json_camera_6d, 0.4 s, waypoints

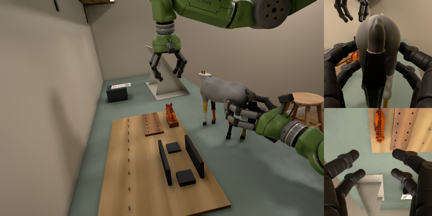R 22 -125 696, 7 79 61, -98 18 -12, 51, tips 19 -37 146, 18 31 147, -18 31 146, -18 -31 147. L 230 -11 572, -50 -44 74, 86 -28 41, 58, tips 18 37 146, 18 -37 146, -18 -36 146, -18 35 145. Base. Camera 359, -12 -92 -38
{"right": {"position": [0.022, -0.125, 0.696], "rotation": [0.204, 0.588, -0.783, -0.976, 0.181, -0.118], "gripper": 0.051, "thumb": [0.019, -0.037, 0.146], "index": [0.018, 0.031, 0.147], "middle": [-0.018, 0.031, 0.146], "ring": [-0.018, -0.031, 0.147]}, "left": {"position": [0.230, -0.011, 0.572], "rotation": [-0.027, -0.851, -0.525, 0.865, -0.284, 0.415], "gripper": 0.058, "thumb": [0.018, 0.037, 0.146], "index": [0.018, -0.037, 0.146], "middle": [-0.018, -0.036, 0.146], "ring": [-0.018, 0.035, 0.145]}, "base": [0.000, 0.000, 0.000]}

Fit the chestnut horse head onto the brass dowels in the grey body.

{"right": {"position": [0.021, -0.087, 0.711], "rotation": [0.187, 0.589, -0.786, -0.980, 0.169, -0.106], "gripper": 0.042, "thumb": [0.019, -0.030, 0.146], "index": [0.018, 0.023, 0.145], "middle": [-0.018, 0.023, 0.145], "ring": [-0.018, -0.023, 0.146]}, "left": {"position": [0.230, -0.010, 0.572], "rotation": [-0.029, -0.856, -0.516, 0.865, -0.280, 0.416], "gripper": 0.043, "thumb": [0.018, 0.008, 0.137], "index": [0.019, 0.005, 0.133], "middle": [-0.017, 0.007, 0.129], "ring": [-0.017, -0.007, 0.126]}, "base": [0.000, 0.000, 0.000]}
